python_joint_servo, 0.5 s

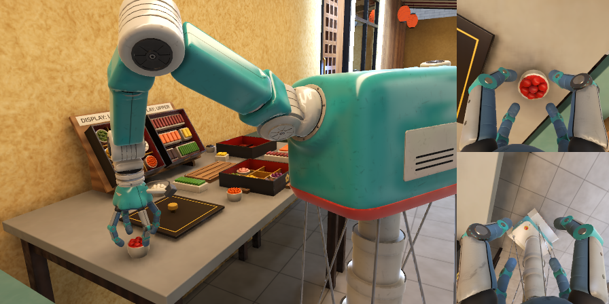R joints 77 77 -70 131 93 -84 -116, 355 -276 894, 0 -1 -100, -99 -10 0, 80, tips 0 -47 123, 47 0 123, 0 46 123, -46 0 123. L joints 51 130 -92 126 -79 45 -163, 190 569 827, 0 0 -100, -97 -25 0, 64, tips 0 38 124, 38 0 123, 0 -38 123, -39 0 123. Torso joints 372. Base. Camera -535 688 1188, 87 -43 -24, -45 -89 -4
right.servo_j([1.335, 1.352, -1.219, 2.282, 1.631, -1.463, -2.025])
right.gripper.move(0.080)
right.move_thumb(0.000, -0.047, 0.123)
right.move_index(0.047, 0.000, 0.123)
right.move_middle(0.000, 0.046, 0.123)
right.move_ring(-0.046, 0.000, 0.123)
left.servo_j([0.890, 2.264, -1.606, 2.192, -1.384, 0.778, -2.851])
left.gripper.move(0.064)
left.move_thumb(0.000, 0.038, 0.124)
left.move_index(0.038, 0.000, 0.123)
left.move_middle(0.000, -0.038, 0.123)
left.move_ring(-0.039, 0.000, 0.123)
torso.move(0.372)
base.move(0.000, 0.000, 0.000)

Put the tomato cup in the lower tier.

right.gripper.move(0.079)
right.move_middle(0.000, 0.047, 0.123)
left.servo_j([0.861, 2.214, -1.633, 2.179, -1.434, 0.722, -2.810])
left.move_thumb(0.000, 0.039, 0.124)
left.move_index(0.039, 0.000, 0.123)
left.move_middle(0.000, -0.039, 0.124)
